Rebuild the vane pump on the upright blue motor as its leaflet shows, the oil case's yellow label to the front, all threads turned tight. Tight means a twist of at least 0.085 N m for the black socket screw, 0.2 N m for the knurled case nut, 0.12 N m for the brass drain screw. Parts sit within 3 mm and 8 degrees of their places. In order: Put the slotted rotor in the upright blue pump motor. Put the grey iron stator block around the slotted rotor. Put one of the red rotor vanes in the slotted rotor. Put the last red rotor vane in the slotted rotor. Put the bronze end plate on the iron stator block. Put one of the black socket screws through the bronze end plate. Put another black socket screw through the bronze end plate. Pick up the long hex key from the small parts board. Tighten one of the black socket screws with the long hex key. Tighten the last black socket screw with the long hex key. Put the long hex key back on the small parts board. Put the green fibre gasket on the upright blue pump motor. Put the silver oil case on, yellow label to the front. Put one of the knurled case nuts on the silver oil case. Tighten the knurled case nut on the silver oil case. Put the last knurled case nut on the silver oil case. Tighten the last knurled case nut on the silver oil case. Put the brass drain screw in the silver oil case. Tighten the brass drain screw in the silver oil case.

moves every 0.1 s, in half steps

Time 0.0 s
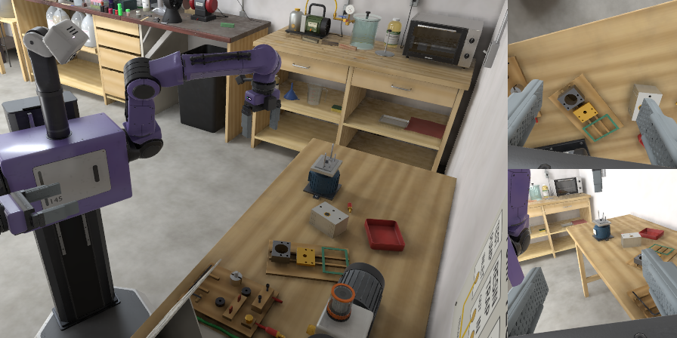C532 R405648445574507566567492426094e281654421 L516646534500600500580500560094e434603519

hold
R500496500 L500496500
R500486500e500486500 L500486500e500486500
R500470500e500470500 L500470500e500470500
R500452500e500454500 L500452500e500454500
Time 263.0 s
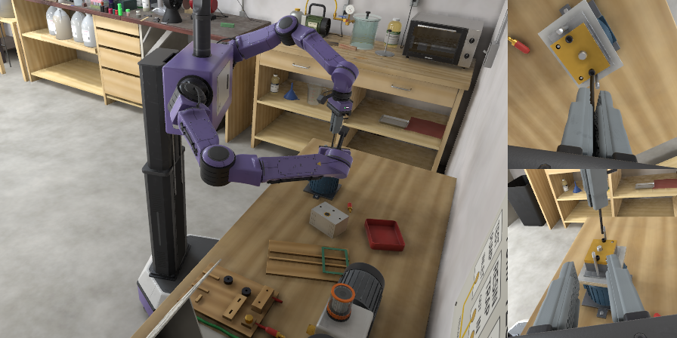C532 R578669553514531594599500485029e487650490 L589674597500600500460500592008e545601666

L500474500502368499500
L500482500502366499500e488480492
L500490500502364499500e487482490
L500496500499366498500
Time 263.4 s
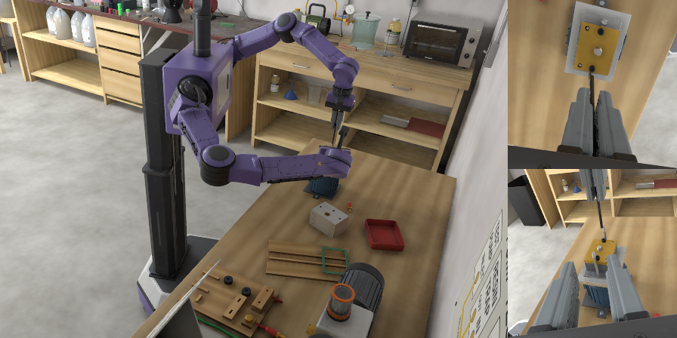C532 R578669553514531594599500485029e487650490 L589671597500600501406499535008e543598665

L500500500499366498500
L500500500499366498500
L500500500502364499500
L498498501502364499500
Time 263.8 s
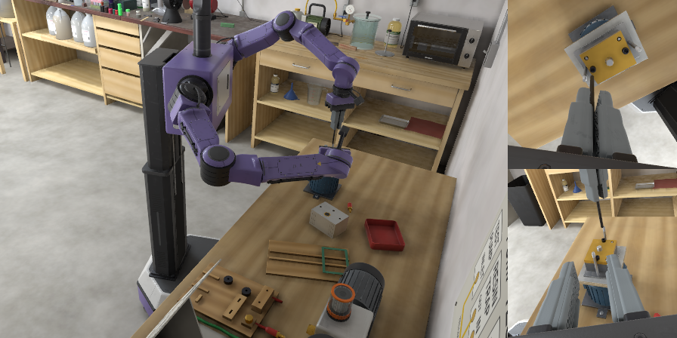C532 R578669553514531594599500485029e487650490 L589671597500600500410500456008e542597664

L500498500500366500500e488486486
L500500500500366500500
L500500500500366500500
L498500501502364499500
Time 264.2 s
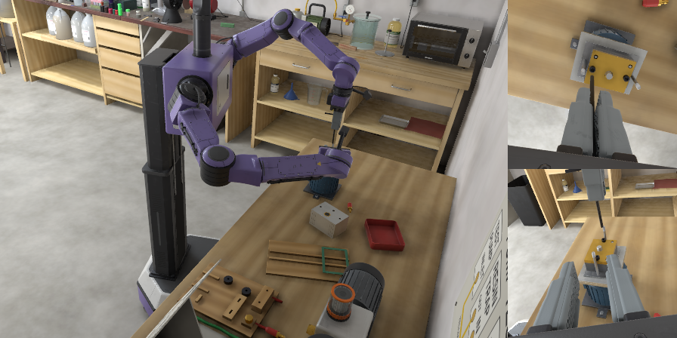C532 R578669553514531594599500485029e487650490 L589671597500600500461500408008e540595662

L500500500502364499500
L500502500502364499500
L500504500500368500500e487488485
L498506501500382500500
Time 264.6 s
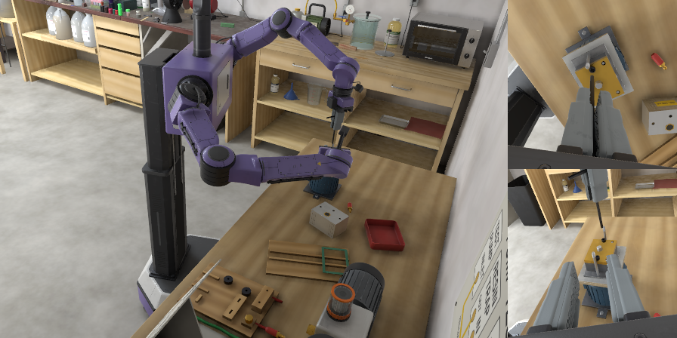C532 R578669553514531594599500485029e487650490 L589671597500600501540501408008e538593660

L498506501499402498500
L500504500502436499500
L500502500
L500500500
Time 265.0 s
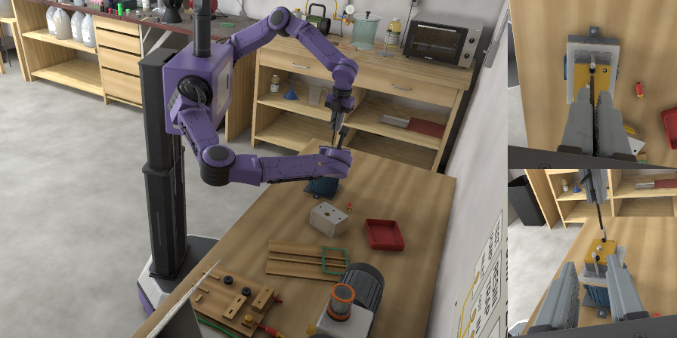C532 R578669553514531594599500485029e487650490 L589672597500600501582501443008e537592658

hold
hold
L498506501497498500500
L498512501
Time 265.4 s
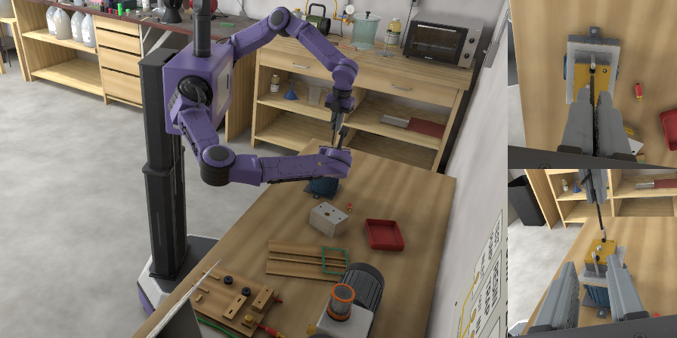C532 R578669553514531594599500485029e487650490 L589672597500600500583500444008e537592658

L500520500
L500522500
L500522500
L500518500
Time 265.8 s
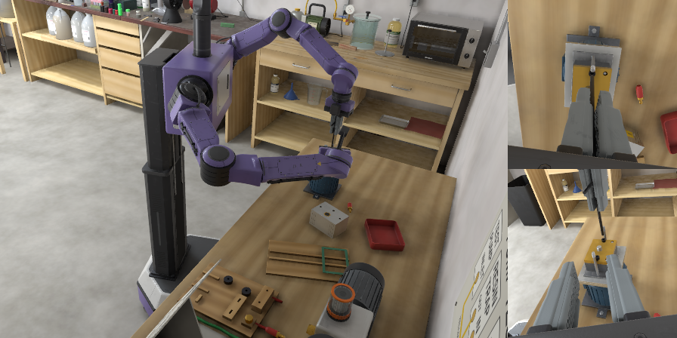C532 R578669553514531594599500485029e487650490 L589676597500600500583500445008e538593658

L498516501
L498514501
L500512500
L501510502
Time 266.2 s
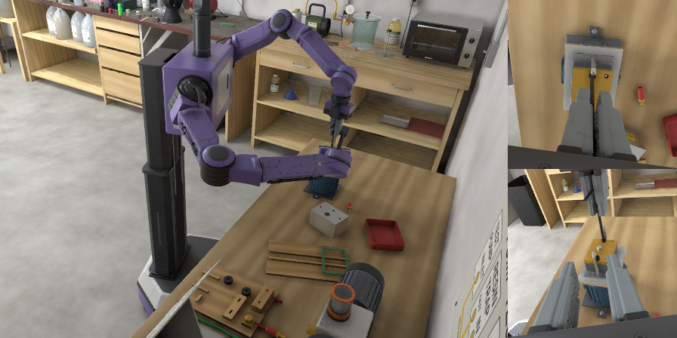C532 R578669553514531594599500485029e487650490 L589679597500600500583500444008e539594658

hold
hold
hold
L500498500502530499500
